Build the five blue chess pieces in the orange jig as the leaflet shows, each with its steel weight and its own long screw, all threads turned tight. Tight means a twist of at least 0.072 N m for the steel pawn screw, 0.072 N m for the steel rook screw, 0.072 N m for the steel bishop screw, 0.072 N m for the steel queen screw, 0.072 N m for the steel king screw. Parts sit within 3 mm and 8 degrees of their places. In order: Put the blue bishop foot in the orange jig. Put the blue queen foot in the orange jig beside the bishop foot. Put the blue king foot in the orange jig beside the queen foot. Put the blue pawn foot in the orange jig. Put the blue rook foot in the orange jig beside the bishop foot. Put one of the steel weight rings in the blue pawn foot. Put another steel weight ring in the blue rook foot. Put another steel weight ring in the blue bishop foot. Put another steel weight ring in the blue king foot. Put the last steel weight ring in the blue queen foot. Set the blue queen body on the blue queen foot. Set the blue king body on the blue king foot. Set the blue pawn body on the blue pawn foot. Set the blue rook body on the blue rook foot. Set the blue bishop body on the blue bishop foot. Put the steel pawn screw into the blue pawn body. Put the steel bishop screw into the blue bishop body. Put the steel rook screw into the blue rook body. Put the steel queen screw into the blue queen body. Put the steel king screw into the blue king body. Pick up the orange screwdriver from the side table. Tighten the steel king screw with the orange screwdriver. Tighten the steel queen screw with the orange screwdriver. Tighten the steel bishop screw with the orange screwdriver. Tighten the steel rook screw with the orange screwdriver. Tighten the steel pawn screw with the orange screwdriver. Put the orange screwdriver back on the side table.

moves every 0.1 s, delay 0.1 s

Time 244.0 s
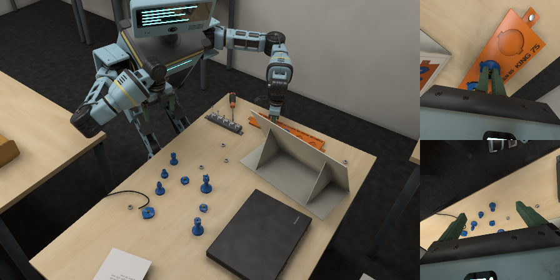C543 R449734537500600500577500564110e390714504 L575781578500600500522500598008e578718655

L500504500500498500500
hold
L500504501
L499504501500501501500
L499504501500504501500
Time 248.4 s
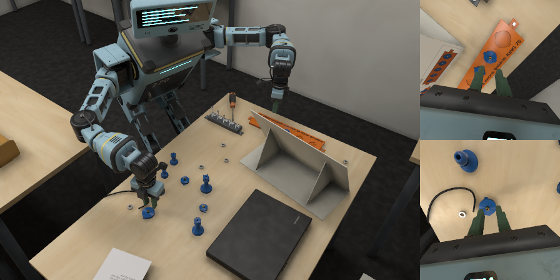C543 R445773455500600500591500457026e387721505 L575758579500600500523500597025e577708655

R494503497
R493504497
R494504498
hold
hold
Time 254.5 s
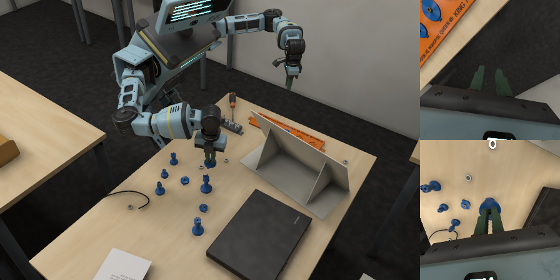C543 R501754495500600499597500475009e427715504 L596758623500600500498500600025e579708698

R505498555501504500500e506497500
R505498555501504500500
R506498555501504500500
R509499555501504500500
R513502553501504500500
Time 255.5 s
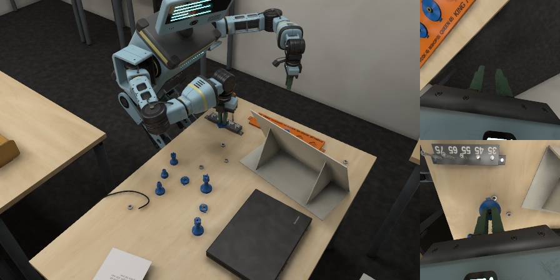C543 R515755553500600499592500460009e454714511 L596758623500600500498500600025e579708698

R542511534500504500500
R542512533500504499500
R542512532500504499500
R543512531500504499500
R543512532500504499500
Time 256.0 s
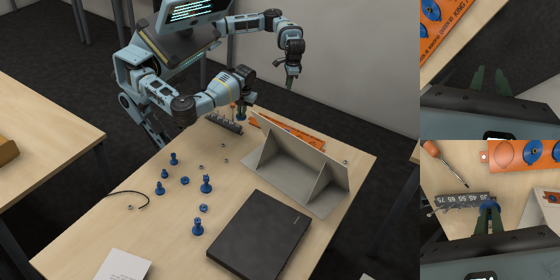C543 R538762571499600500588501453009e478717526 L596758623500600500498500600025e579708698

R541514530500504499500
R534519525500503499500
R524524517500502499500
R513522508
R505516502
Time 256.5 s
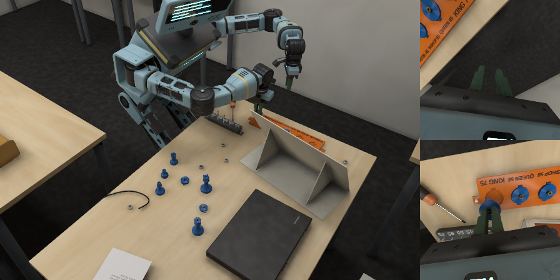C543 R558772586499600500585501447009e494721546 L596758623500600500498500600025e579708698

R501509500
hold
hold
hold
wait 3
R502502498
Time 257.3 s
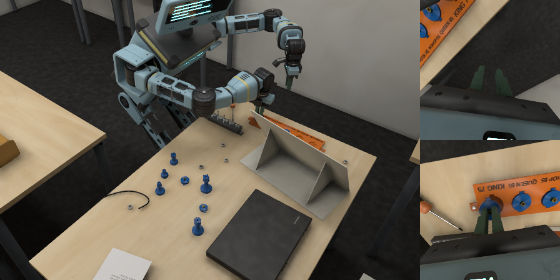C543 R559776587500600500585500447009e494723547 L596758623500600500498500600025e579708698

R504505496
R504507497
R503508498
R502508499
R501507500
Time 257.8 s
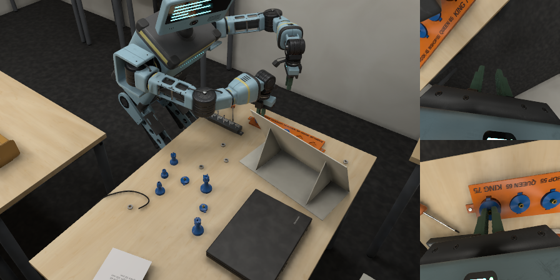C543 R561779585500600500585500447009e495725547 L596758623500600500498500600025e579708698

R500505500
R500504500
hold
hold
R500501500501500500517
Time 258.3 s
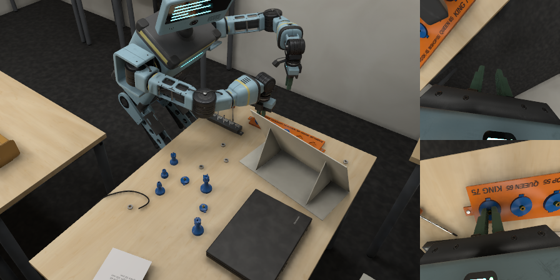C543 R561782585500600500585500447009e495726548 L596758623500600500498500600025e579708698

hold
R500500500
hold
hold
hold
R500495500 L493500504
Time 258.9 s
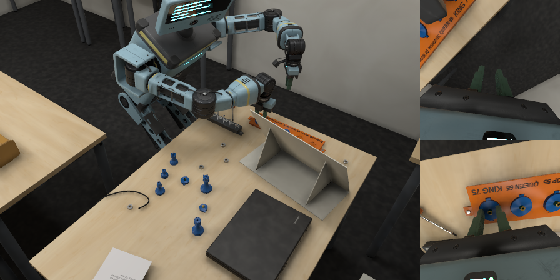C543 R561782585500600501585500447026e494726547 L596758623500600500498500600025e579708698

R500488499 L485500510
R500478500 L474500519
R500471500 L465500525
R499471500499500501500 L464500525
R500474500 L468500522
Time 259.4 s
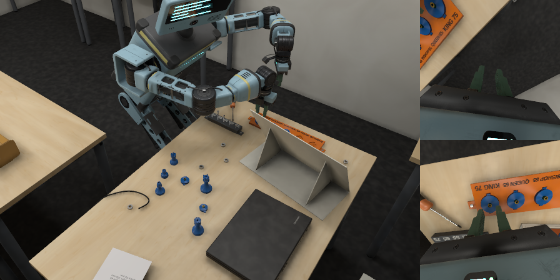C543 R561771585500600501585500447026e495722547 L583758632500600500498500600025e578708707

R500482500 L477500516
R500489500 L486500510
R500495499 L493500504
hold
hold
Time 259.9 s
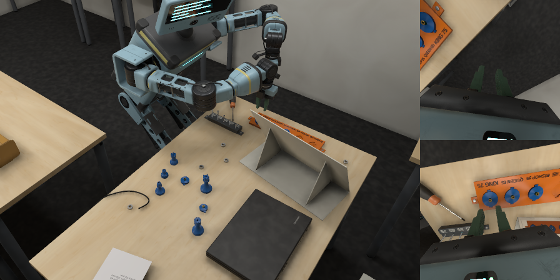C543 R561764585500600500585500447026e495717548 L574758638500600500498500600025e576709714

hold
hold
R501500500e501510502
Re501521504 Le500496500
R500500500e500523504
R500499500e501521506
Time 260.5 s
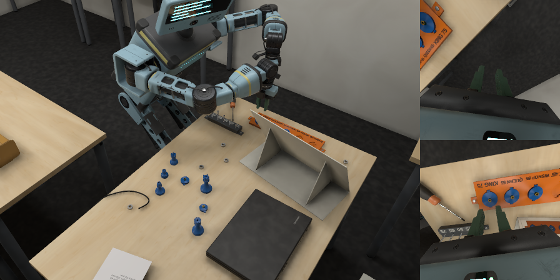C543 R561764585499600500585501447026e495721548 L574758638500600500498500600025e576709714

R500500500500500499500e502518506
Re500509502
R500500500500500500500
hold
hold
R500499500
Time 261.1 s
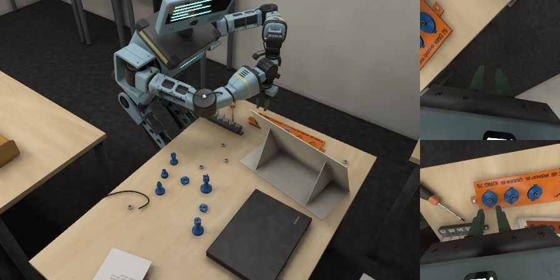C543 R561764585500600500585500447026e496728550 L574758638500600500498500600025e576708714

R499492500
R495486497500502500500e498484492
R481491489500509500500e487482474
R467500480500516500500e476482459 L500500500
R458510475500520500500e468487454
